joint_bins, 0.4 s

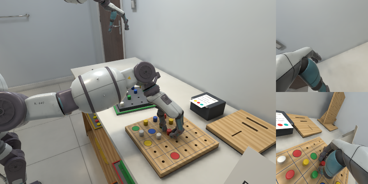R joints 25 34 10 79 -2 -82 64, 611 -724 45, 1 1 -100, 18 -98 -1, 17, tips 21 40 152, 34 76 154, 8 80 153. L joints 102 22 -95 76 59 -65 63, 879 -2 341, 0 0 -100, -100 0 0, 119, tips 22 14 152, 30 -130 154, 6 -130 154. Torso joints 549. Camera 174 -1078 512, 55 69 -47, 77 -64 -3

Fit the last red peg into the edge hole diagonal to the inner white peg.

129 130 131 141 130 113 124 43 128 127 129 128 129 128 129 127 129 128 128 128 128 128 128 128 255 128 128 128 128 128 128 128 128 128 128
